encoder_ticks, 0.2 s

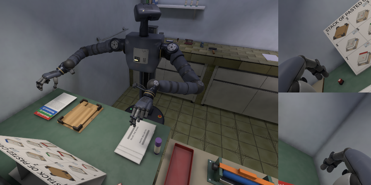R joints 19 74 -18 108 17 -52 65, 594 -502 980, 50 -21 -84, 77 -33 54, 59, tips 15 9 124, 24 80 125, 6 85 125, -10 40 67, -22 39 60. L joints 56 43 -58 110 13 -62 59, 657 162 982, 54 -5 -84, -83 9 -54, 59, tips 15 -9 124, 24 -80 125, 6 -85 125, -10 -40 66, -22 -39 60. Torso joints 647. Base. Camera 1064 320 1506, -75 -26 -61, -33 94 1
2259,2895,1839,3282,2243,1458,2793,59,15,9,124,24,80,125,6,85,125,-10,40,67,-22,39,60,2690,2539,1391,3298,2192,1348,2723,59,15,-9,124,24,-80,125,6,-85,125,-10,-40,66,-22,-39,60,647,0,0,2048

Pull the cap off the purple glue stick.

2252,2891,1838,3280,2233,1462,2797,39,15,20,124,24,68,125,6,73,125,-10,41,66,-21,39,59,2683,2538,1390,3298,2183,1351,2726,39,15,-20,124,24,-68,125,6,-73,125,-10,-40,66,-21,-39,60,647,0,0,2048
